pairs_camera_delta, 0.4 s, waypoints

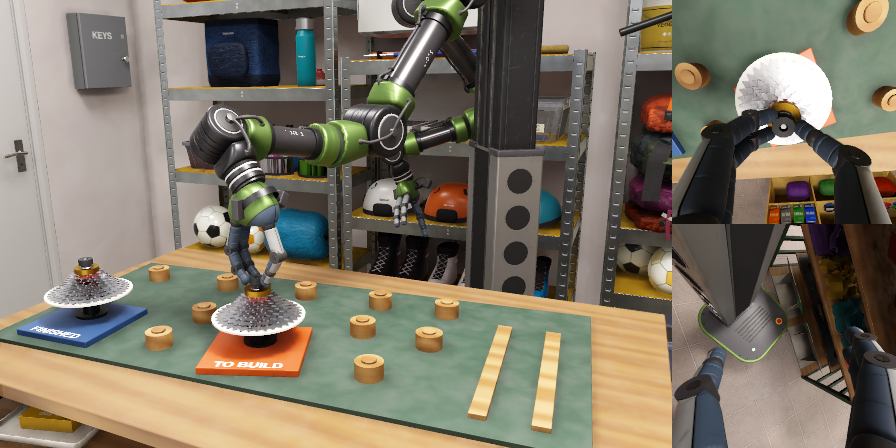R 227 9 1758, 10 93 -34, -59 -22 -78, 126, tips 0 -75 146, 12 74 147, -12 74 147. L -128 83 973, 2 97 25, 80 13 -58, 18, tips 0 19 145, 12 -15 146, -12 -16 146. Base. Camera 1352, -2 -97 -24

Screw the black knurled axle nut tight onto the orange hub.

R: position x=+0 y=+0 z=+0 rotation rx=+0.0 ry=+0.0 rz=+0.1 index index_x=+0 index_y=+0 index_z=+0 middle middle_x=+0 middle_y=+0 middle_z=+0 | L: position x=+0 y=+1 z=+0 rotation rx=+0.9 ry=+55.4 rz=+14.0 grip=-16 thumb thumb_x=+0 thumb_y=-8 thumb_z=-3 index index_x=+0 index_y=+5 index_z=-2 middle middle_x=+0 middle_y=+5 middle_z=-2 | base forward=+0 left=+0 turn_left=+0.0
